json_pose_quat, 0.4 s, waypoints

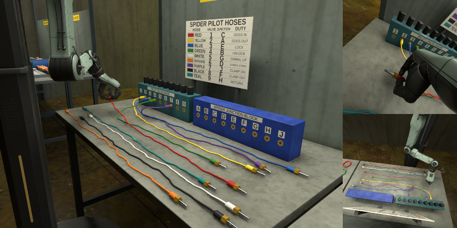R 270 322 75, -8 15 -99, 100 2 -8, 3, tips 22 40 128, 24 69 131, 8 54 76, -13 51 68. Base. Camera 62 -1089 415, 36 89 -29, 93 -38 0
{"arm": {"position": [0.270, 0.322, 0.075], "rotation": [0.081, -0.700, -0.709, -0.023], "gripper": 0.003, "thumb": [0.022, 0.040, 0.128], "index": [0.024, 0.069, 0.131], "middle": [0.008, 0.054, 0.076], "ring": [-0.013, 0.051, 0.068]}, "base": [0.000, 0.000, 0.000]}

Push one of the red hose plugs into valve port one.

{"arm": {"position": [0.308, 0.354, 0.081], "rotation": [0.095, -0.848, -0.521, -0.013], "gripper": 0.000, "thumb": [0.023, 0.049, 0.124], "index": [0.026, 0.060, 0.126], "middle": [0.008, 0.054, 0.077]}}
